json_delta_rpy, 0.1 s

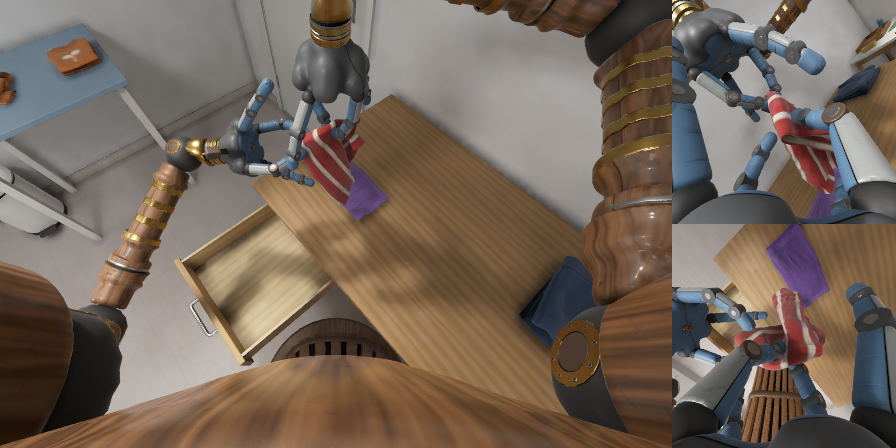R 537 10 1159, -1 0 -100, -64 -77 0, 0, tips 0 -9 179, 116 0 177, 1 11 180, -116 0 177. L 533 79 1119, -4 -98 17, -100 4 0, 36, tips 0 27 179, 146 0 157, 0 -28 179, -146 0 158. Base. Head 0 63. Camera 100 2 1592, 45 0 -89, 0 -100 0

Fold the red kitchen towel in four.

{"left": {"grip": 0.14, "thumb": {"thumb_x": 0.0, "thumb_y": -1.9, "thumb_z": 0.0}, "middle": {"middle_x": 0.0, "middle_y": 1.6, "middle_z": 0.0}}}
